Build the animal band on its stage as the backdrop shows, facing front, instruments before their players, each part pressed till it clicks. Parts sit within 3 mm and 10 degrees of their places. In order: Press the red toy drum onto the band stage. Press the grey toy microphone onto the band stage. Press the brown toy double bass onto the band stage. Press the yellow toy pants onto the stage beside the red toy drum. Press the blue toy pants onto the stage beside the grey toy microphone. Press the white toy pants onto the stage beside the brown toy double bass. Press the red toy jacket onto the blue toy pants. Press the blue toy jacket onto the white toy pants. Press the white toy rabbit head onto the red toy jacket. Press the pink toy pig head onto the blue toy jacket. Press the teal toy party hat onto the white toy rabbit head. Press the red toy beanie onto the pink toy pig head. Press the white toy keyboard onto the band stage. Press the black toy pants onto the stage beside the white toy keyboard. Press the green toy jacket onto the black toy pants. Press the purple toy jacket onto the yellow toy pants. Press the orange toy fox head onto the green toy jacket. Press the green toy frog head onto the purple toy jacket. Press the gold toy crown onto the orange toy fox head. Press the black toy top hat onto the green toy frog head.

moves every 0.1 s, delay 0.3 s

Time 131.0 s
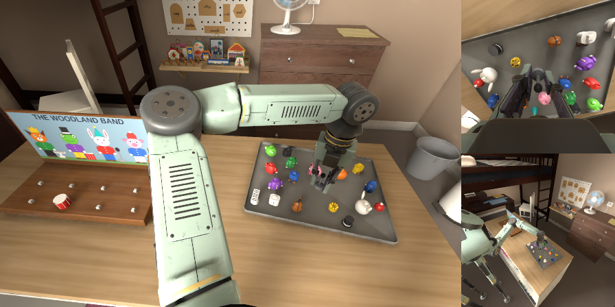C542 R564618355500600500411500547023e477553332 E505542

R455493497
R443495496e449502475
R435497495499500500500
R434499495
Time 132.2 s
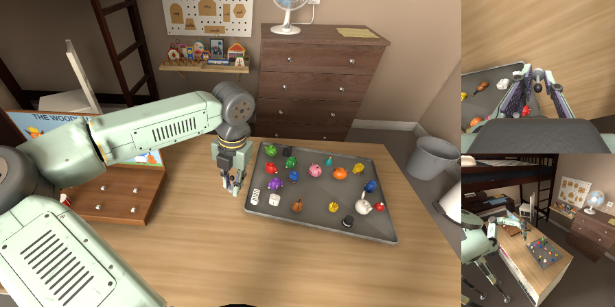C542 R499616350501600500412500547023e429556297 E505542

R433505496
R432504496
R433504496500501501500
R433505495
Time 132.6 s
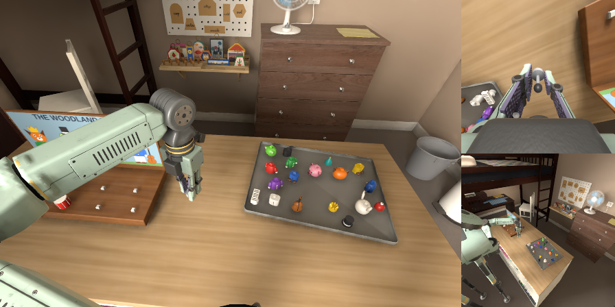C542 R470618348501600500412501547023e418562277 E505542

R433505495
R434505496
R436506496
R444507497
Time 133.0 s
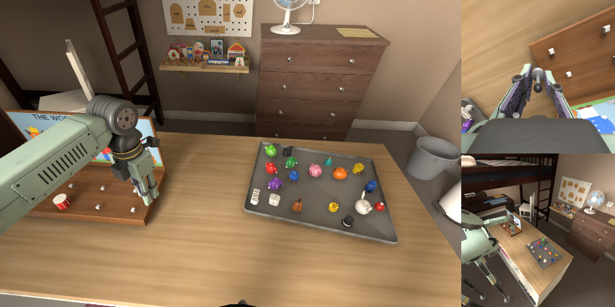C542 R441620346501600500412501547023e414565261 E505542

R454508497
R471507499
R485505500
R494502501
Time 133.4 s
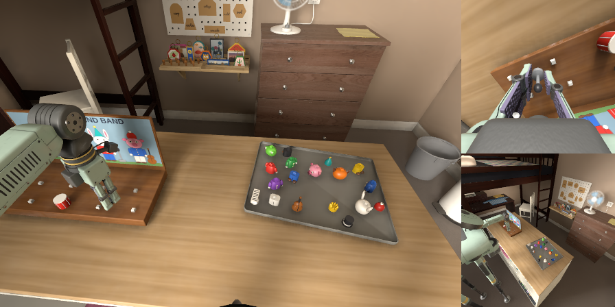C542 R415623344501600500412501547023e413568254 E505542

hold
hold
hold
R501500500
